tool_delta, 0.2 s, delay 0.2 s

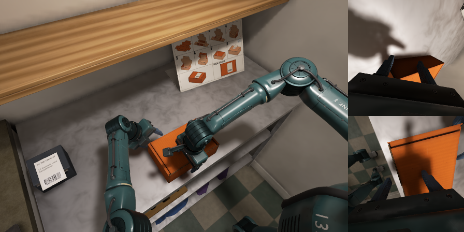R 70 670 327, -7 99 11, -55 -13 82, 81. L -55 697 426, 48 82 30, 69 -57 45, 62. Base. Camera 751, 3 79 62, 100 -4 0

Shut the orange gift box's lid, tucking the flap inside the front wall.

R489508485504501518489 L512482484514504512495
